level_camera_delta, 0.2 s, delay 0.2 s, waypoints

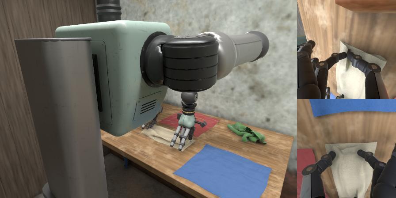R 183 501 823, -1 100 0, -65 -1 -76, 51, tips 0 -35 145, 23 103 129, 0 34 147, -23 103 129. L -11 491 954, -33 87 -37, 56 50 67, 0, tips 0 10 143, 23 -77 145, 0 -6 144, -23 -77 145. Base. Camera 520, -1 32 95, 100 2 0

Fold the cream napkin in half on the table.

R499502499500500500504t500497500i500500500m500502500r500499501 L500500500t500485492i500500500m500523487r500500500 B500500500
